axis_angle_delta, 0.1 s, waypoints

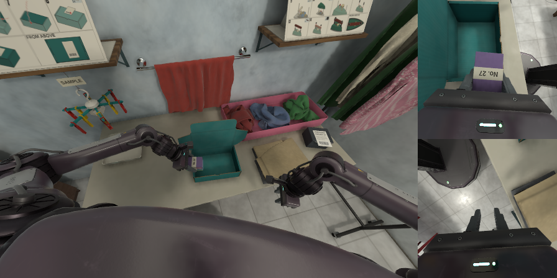R 314 -257 126, 0 1 -100, 100 -3 0, 30. L 397 135 124, 9 -51 -86, -98 -19 1, 51. Base. Head 10 55. Camera 126 12 761, 56 10 -82, 17 -99 0

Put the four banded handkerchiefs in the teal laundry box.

right position: -0.1 0.0 0.0; rotation: 0.37 -0.21 -0.91 0.4
left position: 0.0 0.0 0.0; gripper: 4.2
base: 0.2 -1.3 0.6
head: -1.0 0.0
